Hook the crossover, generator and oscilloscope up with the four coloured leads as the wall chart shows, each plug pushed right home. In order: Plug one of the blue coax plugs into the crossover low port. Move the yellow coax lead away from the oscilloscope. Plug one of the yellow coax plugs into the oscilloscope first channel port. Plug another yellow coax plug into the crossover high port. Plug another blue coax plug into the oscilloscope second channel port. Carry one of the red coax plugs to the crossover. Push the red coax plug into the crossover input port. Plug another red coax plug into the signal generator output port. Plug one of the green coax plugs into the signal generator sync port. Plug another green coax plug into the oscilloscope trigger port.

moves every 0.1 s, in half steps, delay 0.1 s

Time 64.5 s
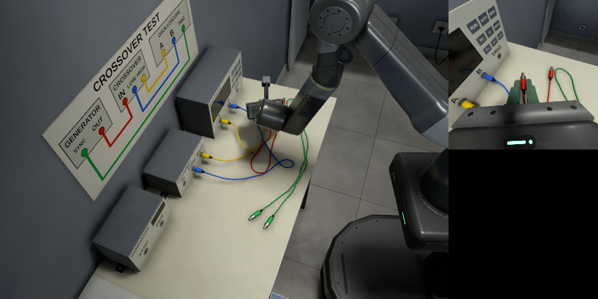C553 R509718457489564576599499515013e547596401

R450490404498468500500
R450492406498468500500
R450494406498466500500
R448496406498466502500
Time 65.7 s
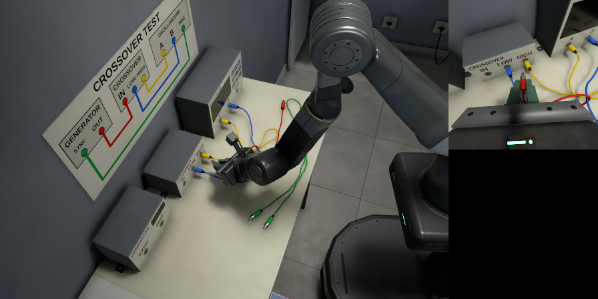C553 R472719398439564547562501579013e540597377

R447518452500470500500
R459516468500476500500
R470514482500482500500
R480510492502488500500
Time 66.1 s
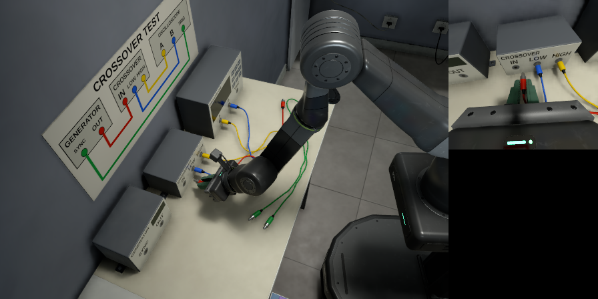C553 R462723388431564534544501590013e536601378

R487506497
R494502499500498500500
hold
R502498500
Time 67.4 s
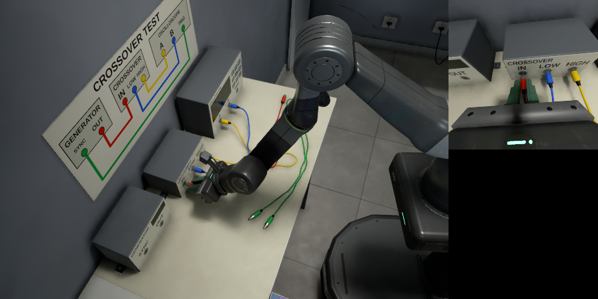C553 R455724389430564530540500592013e535604380

R480498510
R476498511
R478498511
R477498509
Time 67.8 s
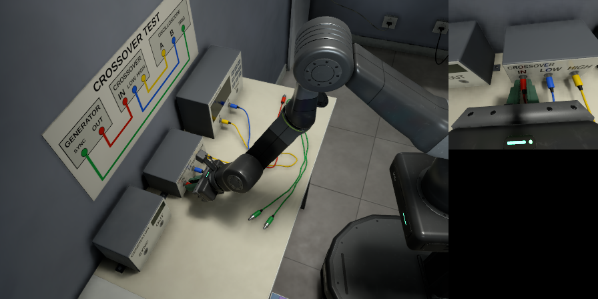C553 R454724390430565530540500592013e535605380

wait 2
R476498511
hold
R483498508
R493498504
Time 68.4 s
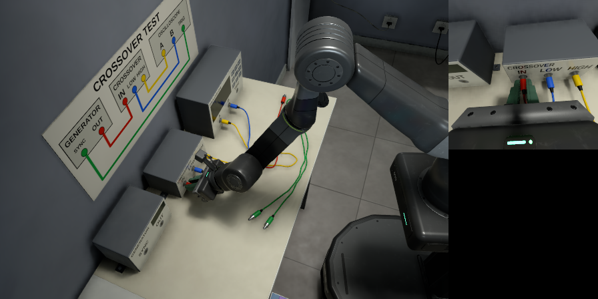C553 R454724390431565530540500592013e535605380

R496498501
R500498500
R502498500
hold
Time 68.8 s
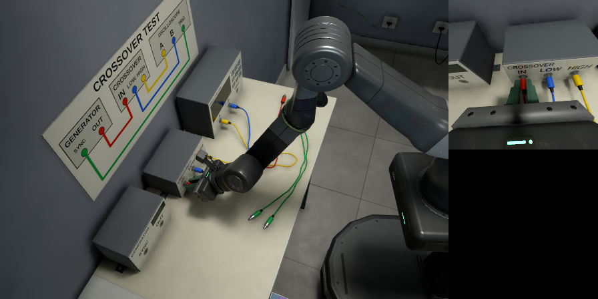C553 R454725390430564530540500592013e534604380

hold
hold
hold
hold
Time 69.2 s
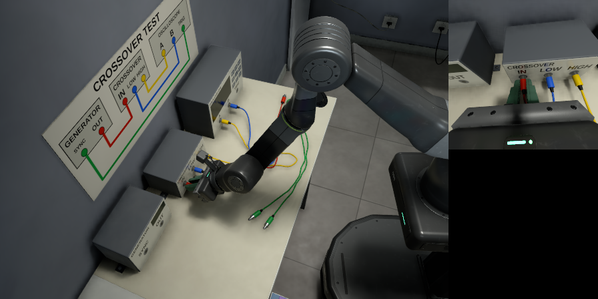C553 R454725390430564530540500592013e535604380

hold
R502496500
hold
hold
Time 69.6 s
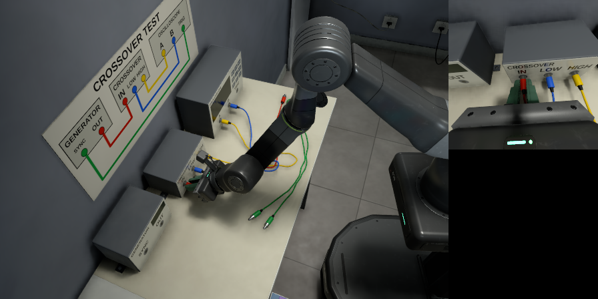C553 R454725390430564530540500592013e535604380

hold
R502496500500500500516
hold
hold
hold
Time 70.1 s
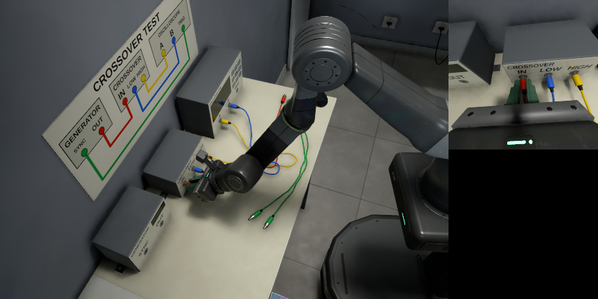C553 R454724390430564530540500592028e535604380

R506498499500502502500
R517490494500504502500
R533480491498508500500
R551468492498514500500
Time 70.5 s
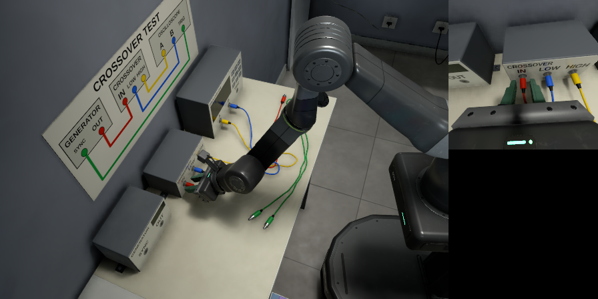C553 R456723389430564532542500591029e536602378

R569464498498520500500
R586460511498526500500
R597462527498532500500
R603466542498536500500
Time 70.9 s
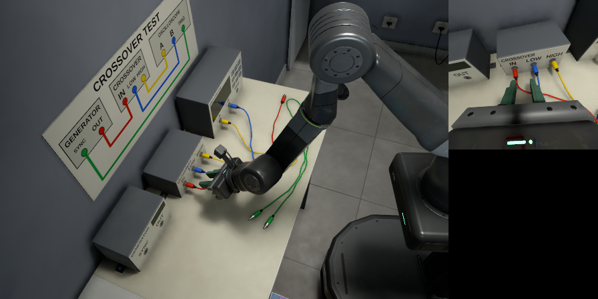C553 R472715390436564542556502583029e543591374

R601474555500538498500
R596480568502538498500
R593484575502538498500
R588490580502540498500
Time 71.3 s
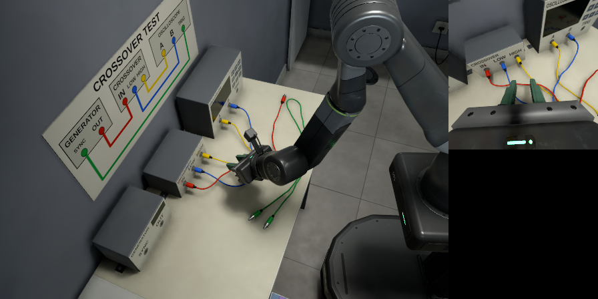C553 R493710402450565557576502565029e550585376

R584494583501540496500
R579500588501538496500
R576502591504538497500
R572506592504540497500
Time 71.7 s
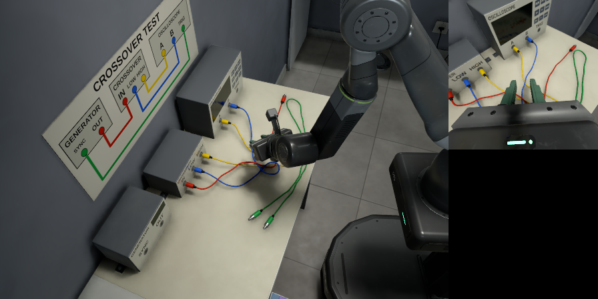C553 R510709421469566569591500541029e552583383

R566508593501540496500
R560512596502538498500
R556516597502538498500
R550520596502538498500
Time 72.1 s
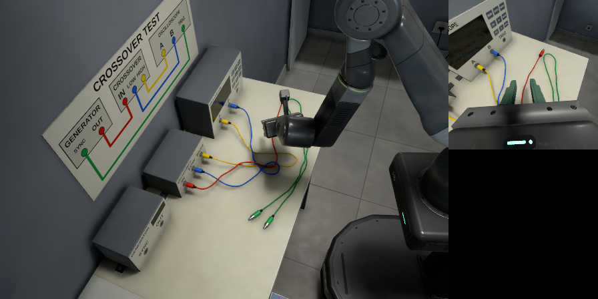C553 R524711441491565575599498514029e553587394

R544522597502538500500
R536526599502538502500
R527530594502538502500
R515532583503532504500
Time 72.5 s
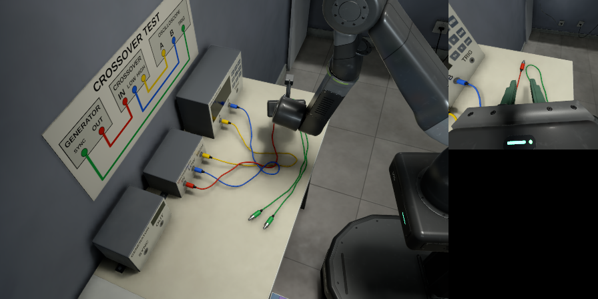C553 R533717462513565575599497485029e551595406

R506530568503526504500
R498524549501518504500
R494518532500512502500
R493510518500508502500
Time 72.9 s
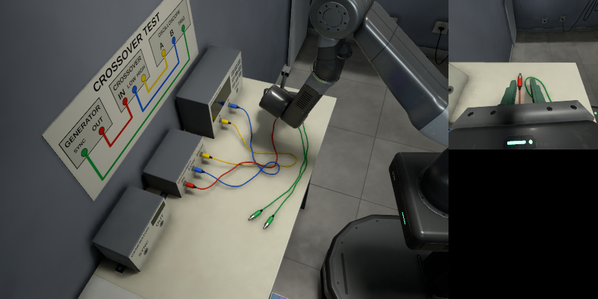C553 R533723476525565572595500468029e548603413

R496506509
hold
hold
hold
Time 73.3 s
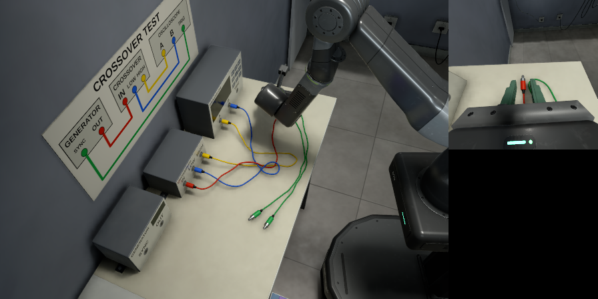C553 R532725478526565571594500466029e548604414

R501512504
R502528510500502500500
R504532511
R506526507
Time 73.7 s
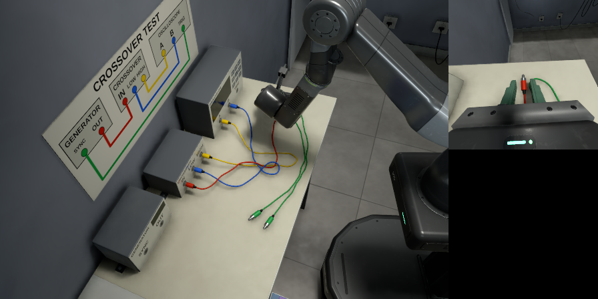C553 R533730480527565571594500465029e546608416

R503516504
R502508500
hold
R502504500
hold
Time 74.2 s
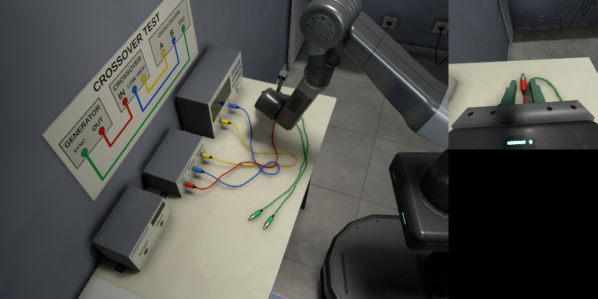C553 R533732480527565571594500465029e546611417

hold
hold
R502502500500500502472
hold
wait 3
